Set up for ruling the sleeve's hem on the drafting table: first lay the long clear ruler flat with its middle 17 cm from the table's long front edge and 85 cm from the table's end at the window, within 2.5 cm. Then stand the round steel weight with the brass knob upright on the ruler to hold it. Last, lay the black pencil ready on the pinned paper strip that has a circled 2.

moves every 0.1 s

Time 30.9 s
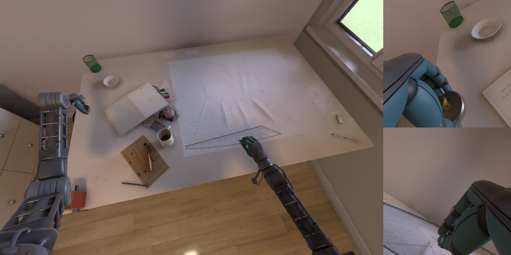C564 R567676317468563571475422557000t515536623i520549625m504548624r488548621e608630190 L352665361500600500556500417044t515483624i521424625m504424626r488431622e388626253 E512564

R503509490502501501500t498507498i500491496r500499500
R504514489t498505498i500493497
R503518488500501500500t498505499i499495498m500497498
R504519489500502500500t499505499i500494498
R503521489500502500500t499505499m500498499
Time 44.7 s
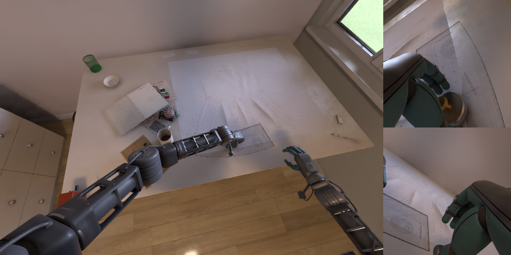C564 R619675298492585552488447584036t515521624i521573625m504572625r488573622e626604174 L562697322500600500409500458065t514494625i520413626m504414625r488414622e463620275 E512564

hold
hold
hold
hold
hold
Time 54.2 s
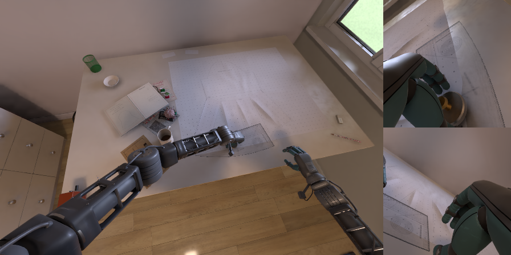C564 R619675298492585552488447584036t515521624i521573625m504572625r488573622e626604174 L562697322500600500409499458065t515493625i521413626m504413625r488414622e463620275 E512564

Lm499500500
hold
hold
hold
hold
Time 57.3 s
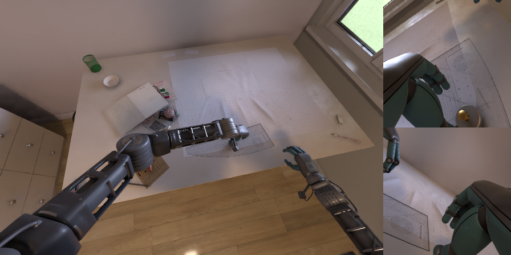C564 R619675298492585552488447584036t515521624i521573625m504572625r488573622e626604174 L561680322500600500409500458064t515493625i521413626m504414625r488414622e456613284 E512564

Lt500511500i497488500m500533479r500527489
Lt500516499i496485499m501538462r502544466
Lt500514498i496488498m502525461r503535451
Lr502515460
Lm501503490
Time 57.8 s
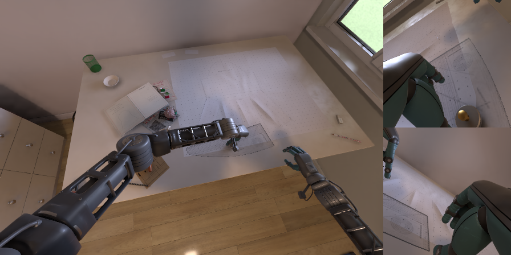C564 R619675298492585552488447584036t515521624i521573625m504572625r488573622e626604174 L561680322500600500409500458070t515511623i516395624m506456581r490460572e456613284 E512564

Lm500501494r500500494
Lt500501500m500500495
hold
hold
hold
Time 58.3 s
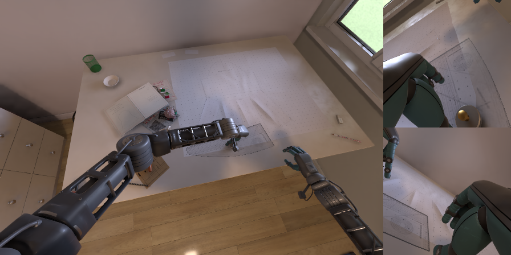C564 R619675298492585552488447584036t515521624i521573625m504572625r488573622e626604174 L562680322500600500409500458071t515513623i515396624m506457574r490460566e456613284 E512564

L489500495500497500500t500488501i500512501
L475499491500494500500
L460500486500491500500t500488500i500512498
L453500484500489500500t500491496i500512488
L449500482500488500500t500488489i500513483
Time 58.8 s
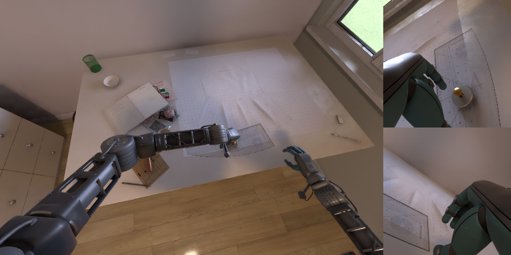C564 R619675298492585552488447584036t515521624i521573625m504572625r488573622e626604174 L547679317500600500415500447046t515497623i515414621m506457574r490460566e439617284 E512564

L448499481500488500500t501488484i501510486e448508492
L448499481500488500500t501490487i502509494e450506489
L448499481500488501500t501488493i501510499e452504486
L448500481500488501500t500490497i500505500e453503484
L449500482500488500500t501490499i501505500e454501482
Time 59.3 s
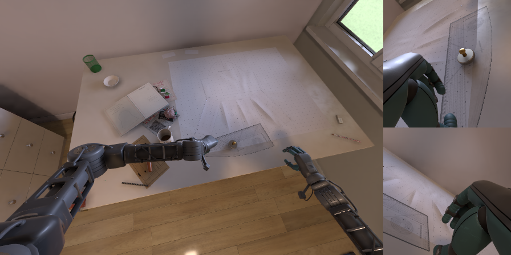C564 R619675298492585552488447584036t515521624i521573625m504572625r488573622e626604174 L520679307500600501429500430019t517477607i517431608m506457574r490460566e412621278 E512564

L449501482499488500500t499502499i500502499r500500499e455499479
L448501482499488500500t500499498i501507497m500500498r500500497e457495478
L448503483500488501500t501500500i500502500m500499500r500499500e458492477
L448503483500488501500t501498501m500500501r500500501e459489476
L448503483500487500500t500500501i500500501e460486475
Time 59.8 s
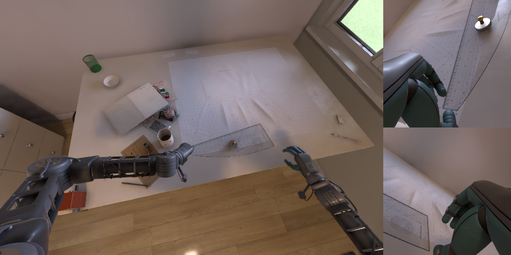C564 R619675298492585552488447584036t515521624i521573625m504572625r488573622e626604174 L492680297500600500446500416014t517474606i518435607m506456574r490460566e389618266 E512564

L448503482500488500500t500494498i501506498m500500499r500500498e462483474
L449504481500488500500t500498500i500499500m500499500r500500501e464480474
L450505479500488500500i499498501m500500501r500500501e466476475
L450505478500488500500t500501501i499497501m500500501r500500501
L450505477500488501500
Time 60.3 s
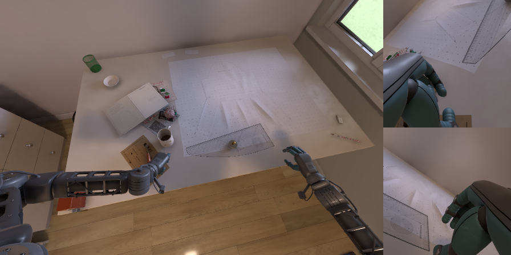C564 R619675298492585552488447584036t515521624i521573625m504572625r488573622e626604174 L465682287500600501466501406011t517472606i517435608m506457574r490460566e370606252 E512564

L451506476500487501500
L452506474500487500500
L453506473500488500500
L454506474499489500500
L460507476499492500500
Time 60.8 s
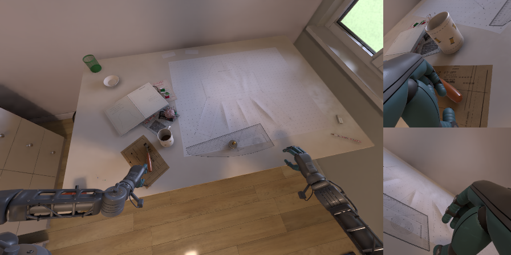C564 R619675298492585552488447584036t515521624i521573625m504572625r488573622e626604174 L442684274500600501486501401011t517472606i517434608m506457574r490460566e359590241 E512564

L467506479500496500500
L475506483
L483505488
L492503493
L497501498
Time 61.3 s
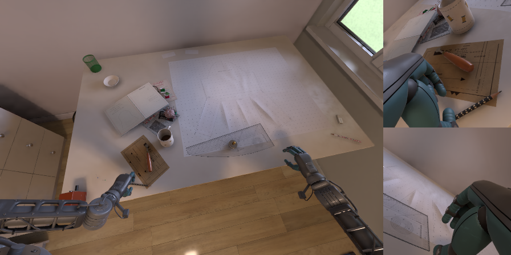C564 R619675298492585552488447584036t515521624i521573625m504572625r488573622e626604174 L428687265500600500491500400011t517472606i517434608m506457574r490460566e356581238 E512564

hold
hold
L499509501t500499500i500501500
L498519501t500497499i500503499m500500499r500500499
L497525501t500499500i500501500m500499500r500500499
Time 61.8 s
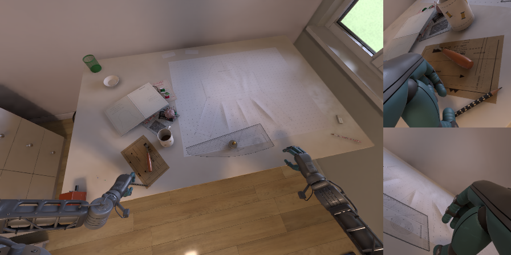C564 R619675298492585552488447584036t515521624i521573625m504572625r488573622e626604174 L427691265500600500491500400010t517471606i518435608m506457574r490460566e356583238 E512564

L498525501m500500501r500500501
L498521501m500500501r500500501
L499515500
L500508500
hold
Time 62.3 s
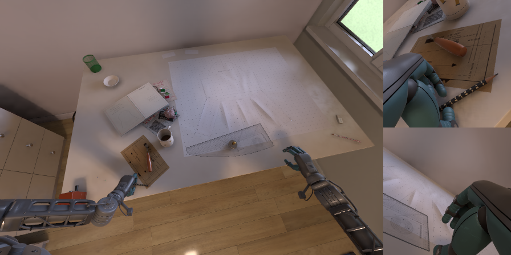C564 R619675298492585552488447584036t515521624i521573625m504572625r488573622e626604174 L427701266500600500491500400010t517471606i518435608m506457574r490460566e358590238 E512564

hold
hold
L500501500
L500503500
L500505500
L500506500
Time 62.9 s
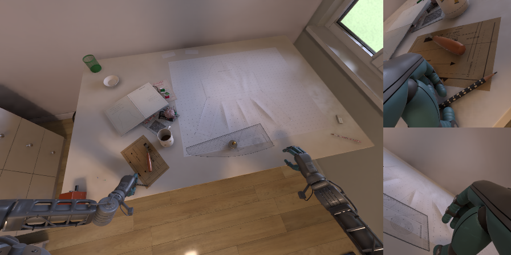C564 R619675298492585552488447584036t515521624i521573625m504572625r488573622e626604174 L427702266500600500491500400010t517471606i518435608m506457574r490460566e358591238 E512564

L500506500
L500506500
L500506500
L500499499
L500499499
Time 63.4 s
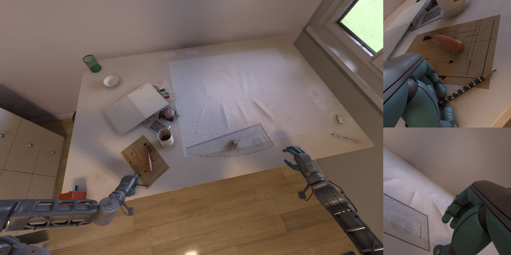C564 R619675298492585552488447584036t515521624i521573625m504572625r488573622e626604174 L427703266500600500491500400010t517470606i518435608m506457574r490460566e359592238 E512564

hold
hold
hold
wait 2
Lt500495500i500505500
hold
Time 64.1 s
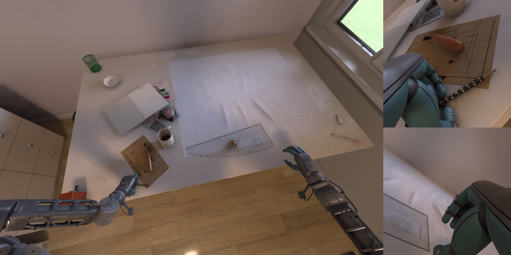C564 R619675298492585552488447584036t515521624i521573625m504572625r488573622e626604174 L427703266500600500491500400008t517469606i518436608m506457574r490460566e359592238 E512564

hold
Li500505500
Lt500499500
Lt500498500i500505500
Lt500497500i500505500
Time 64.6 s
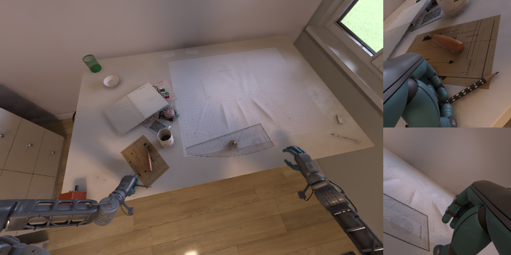C564 R619675298492585552488447584036t515521624i521573625m504572625r488573622e626604174 L427703266500600500491500400000t517465606i519444608m506457574r490460566e359592238 E512564

Lt500497500i500505500
Lt500501500i500501500
Lt501499498i501502498m500500499r500500499
Lt501497497i501503497m500500497r500500497
hold
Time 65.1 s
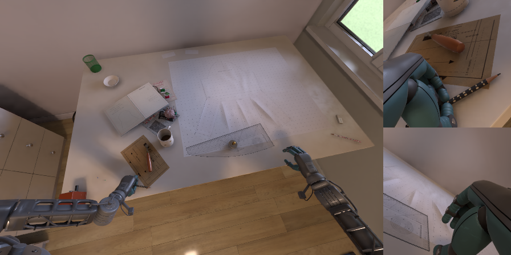C564 R619675298492585552488447584036t515521624i521573625m504572625r488573622e626604174 L427703266500600500491500400000t518464606i519446607m506457573r490460565e359592238 E512564

L500501500t500496499i500503499m500500497r500500497
Lt500497499m500500497r500500497
L500501500m500500497r500500497
Lm500500497r500500497
hold
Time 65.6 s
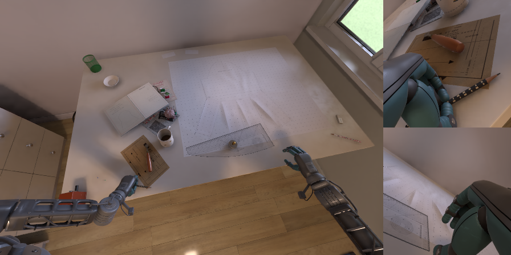C564 R619675298492585552488447584036t515521624i521573625m504572625r488573622e626604174 L427703266500600500491500400000t518464606i519446607m506456568r490460560e359592238 E512564

Lm500500497r500499498
hold
hold
Lm500499499r500499499
hold
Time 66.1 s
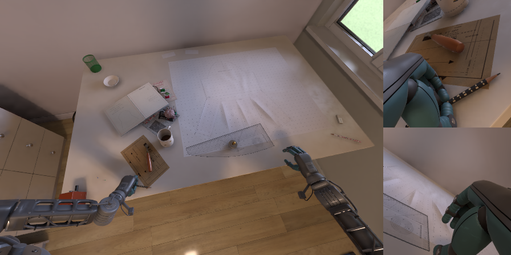C564 R619675298492585552488447584036t515521624i521573625m504572625r488573622e626604174 L427703266500600500491500400000t518464606i519446607m506456565r490458558e359592238 E512564

hold
L500498500
L500494500
L500490500
L499489500
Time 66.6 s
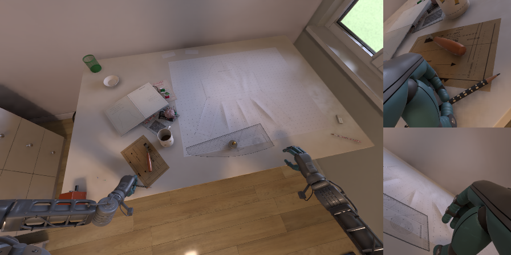C564 R619675298492585552488447584036t515521624i521573625m504572625r488573622e626604174 L427700266500600500491500400000t518464606i519446608m506455565r490458558e358591238 E512564

L499487500
L501485501
L507480504499503501500
L516477509500506500500
L529479516500509500500
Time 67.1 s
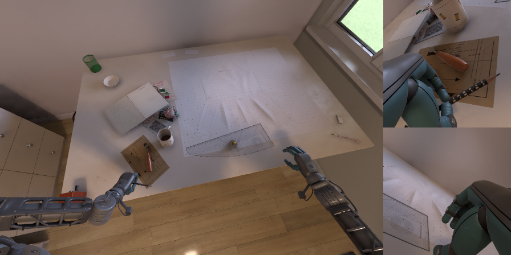C564 R619675298492585552488447584036t515521624i521573625m504572625r488573622e626604174 L431691268500600500485500401000t518464606i519446608m506455565r490458558e357585239 E512564

L540483521500510500500
L548487524500511500500
L549490525500511500500i501504498
L548492525500511500500
L547493527500511500500
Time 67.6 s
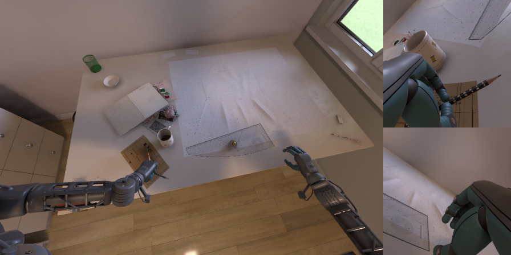C564 R619675298492585552488447584036t515521624i521573625m504572625r488573622e626604174 L456685281499600500466500406000t518464606i519446608m506455565r490458558e363599245 E512564

L546494529500511500500e524528524
L545494531500510500500e527525527
L543494533500510500500e528521528
L542496535500511500500
L540497538500511500500
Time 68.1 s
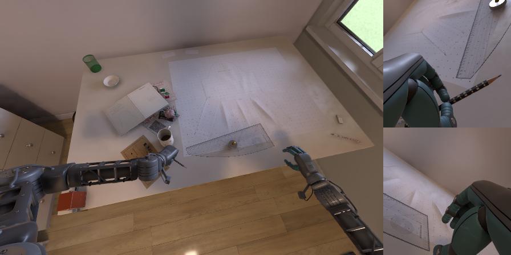C564 R619675298493585552488447584036t515521624i521573625m504572625r488573622e626604174 L477682296499600500450499413000t518464606i519446608m506455565r490458558e377612258 E512564

L538497539500511500500
L537497540500511499500
L536497541500511499500
L536498542500511500500e534499529
L536498542501510500500e536496529
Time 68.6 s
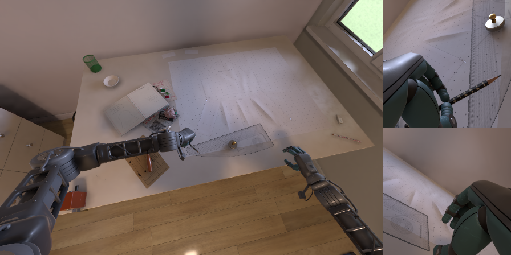C564 R619675298493585552488447584036t515521624i521573625m504572625r488573622e626604174 L498681320499600500433499426000t518464606i519446608m506455565r490458558e395615273 E512564

L536498542501510500500
L535498541500511500500
L535497540500511499500
L535497540500510499500
L531498536500509500500
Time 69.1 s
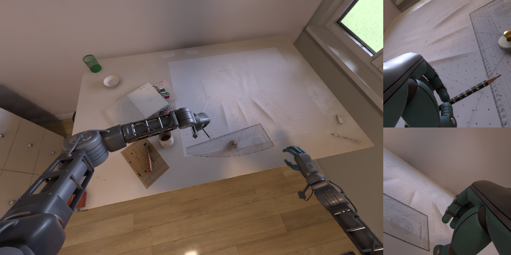C564 R619675298493585552488447584036t515521624i521573625m504572625r488573622e626604174 L515680339499600500421499439000t518464606i519446608m506455565r490458558e416612286 E512564

L527498531501508500500
L520499523501506500500
L514500516500504500500
L507500509500502500500
hold
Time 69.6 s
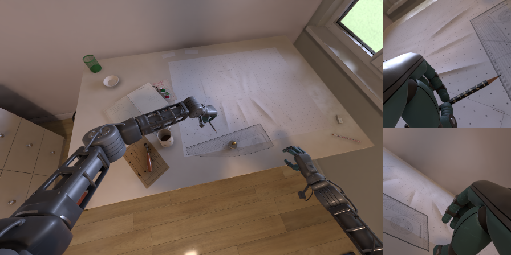C564 R619675298492585552488447584036t515521624i521573625m504572625r488573622e626604174 L525679351499600500415499447000t518464606i519446608m506455565r490458558e432609290 E512564

hold
hold
hold
hold
hold
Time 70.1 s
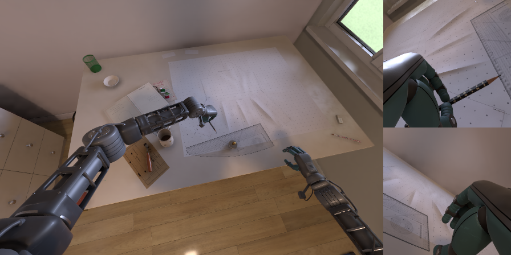C564 R619675298492585552488447584036t515521624i521573625m504572625r488573622e626604174 L525679351499600500415499447000t518464606i519446608m506455565r490458558e432609290 E512564

hold
hold
hold
hold
Lt501497500i501505497 B505502494
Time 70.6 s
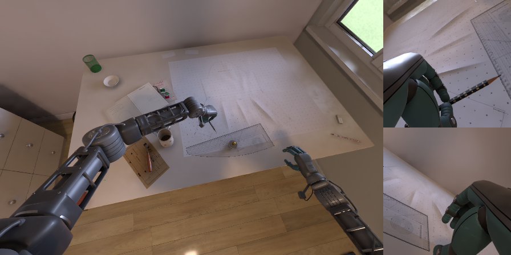C564 R619675298492585552488447584036t515521624i521573625m504572625r488573622e626604174 L525679351499600500415499447000t518464606i519447608m506455565r490458558e432609290 E512564

B515506480
B527512463
B538518447
B546523437
B548526432
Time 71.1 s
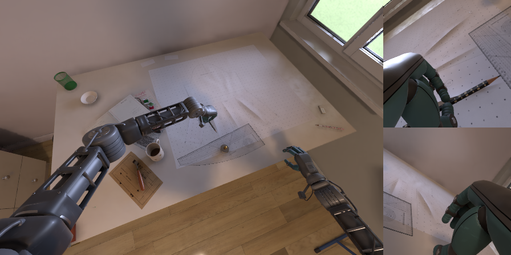C564 R620677299494585552490447584036t515521624i521573625m504572625r488573622e625605176 L527681355499600500414499449000t518464607i520447608m506455565r490458558e431611292 E512564

B546528433
B539528440
B530524451
B520516467
B509507485
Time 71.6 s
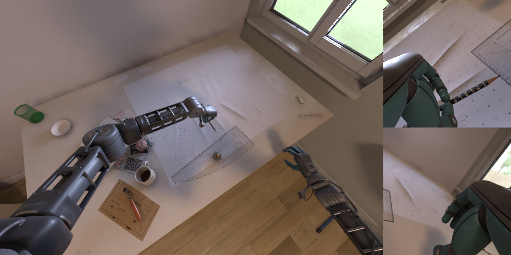C564 R615674297493585552488447584036t515521624i521573625m504572625r488573622e621603173 L521678351499600500415499447000t518464607i520447608m506455565r490458558e427608289 E512564

hold
hold
hold
hold
hold
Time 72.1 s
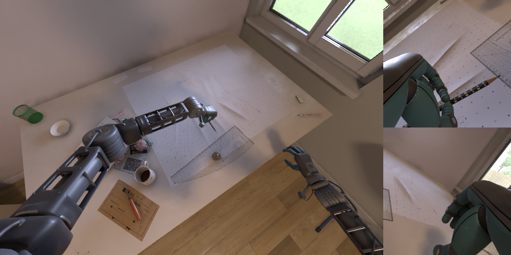C564 R615674297493585552488447584036t515521624i521573625m504572625r488573622e621603173 L520678350499600500415499447000t518464607i520447608m506455565r490458558e427608289 E512564

hold
hold
hold
hold
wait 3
L500512502
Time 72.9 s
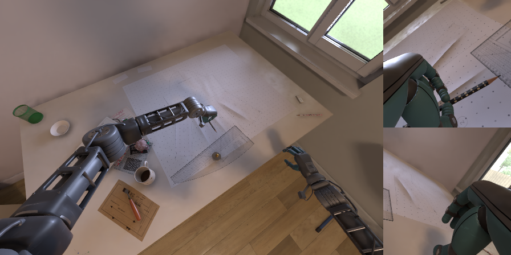C564 R615674297493585552488447584036t515521624i521573625m504572625r488573622e621603173 L520678350499600500415500447000t518464607i520447608m506455565r490458558e427608289 E512564

L501524503500499500500
L502533503500498499500
L502535504500498499500
L501536503
L501532502
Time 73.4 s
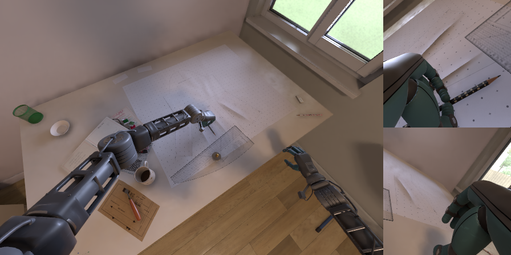C564 R615674297493585552488447584036t515521624i521573625m504572625r488573622e621603173 L521696352500600500417500445000t518464607i520447608m506455565r490458558e436614285 E512564

L500524501
L500515501
L500507500
L500502500
hold
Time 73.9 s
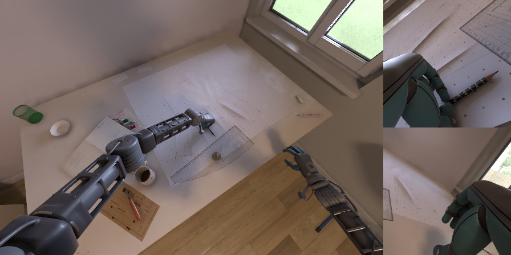C564 R615674297493585552488447584036t515521624i521573625m504572625r488573622e621603173 L521701352500600500417500445000t518464607i520447608m506455565r490458558e441616283 E512564

hold
L500500500
hold
hold
hold
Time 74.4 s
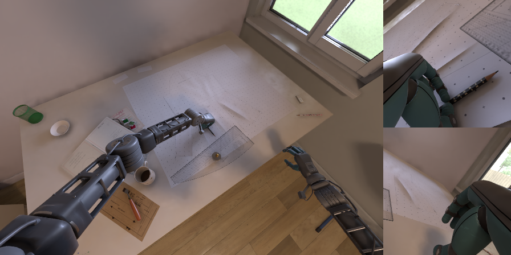C564 R615674297493585552488447584036t515521624i521573625m504572625r488573622e621603173 L521701352500600500417500445000t518464607i520447608m506455565r490458558e441616283 E512564

hold
hold
hold
hold
hold
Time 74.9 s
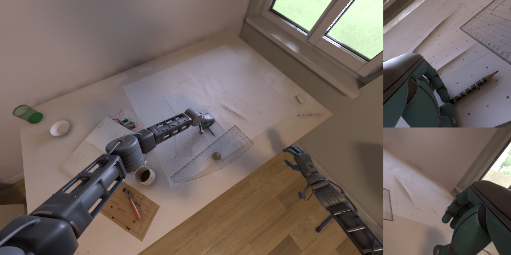C564 R615674297493585552488447584036t515521624i521573625m504572625r488573622e621603173 L521701352500600500417500445000t518464607i520447608m506455565r490458558e441616283 E512564

Li500503498
Lt500498499i500501499
Lt500501500i500499500
Lt500503500i500498500
Lt500505501i500496500
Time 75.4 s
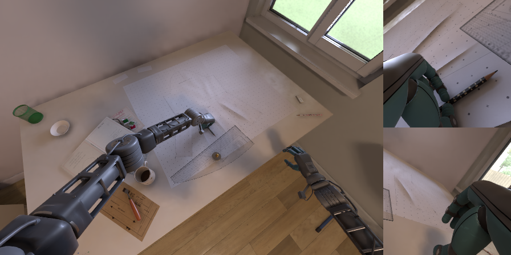C564 R615674297493585552488447584036t515521624i521573625m504572625r488573622e621603173 L521701352500600500417500445000t518466607i519445608m506455565r490458558e441616283 E512564

Lt500507501i499491500m500501503r500501503
Lt500503500m500501506r500501505
Lm500501507r500501506
Lt499499499i499499500m500500505r500501505
Lm500500503
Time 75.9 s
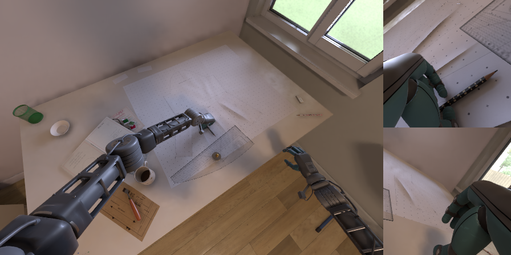C564 R615674297493585552488447584036t515521624i521573625m504572625r488573622e621603173 L521701352500600500417500445008t518469607i518437608m506457572r490460565e441616283 E512564

Lm500500502
Lr500500501
hold
hold
hold
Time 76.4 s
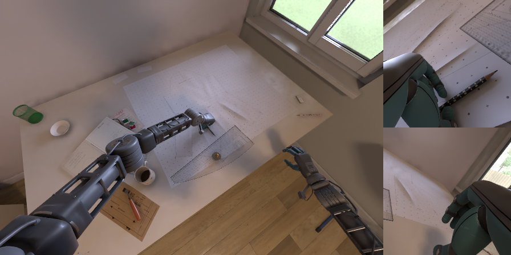C564 R615674297493585552488447584036t515521624i521573625m504572625r488573622e621603173 L521701352500600500417500445007t517469606i518437608m506457574r490460566e441616283 E512564

hold
L500496500t500504500i500496500
L500491500t499509500i499492500
L500485501
L500479500
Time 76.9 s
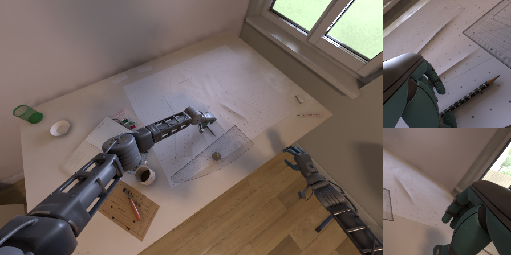C564 R615674297492585552488447584036t515521624i521573625m504572625r488573622e621603173 L521697352500600500417500445019t517477606i517430608m506457574r490460566e439615284 E512564

L497471498t500501500e477489510
L494465496i500499500
L488461494
L484460490
L480464487
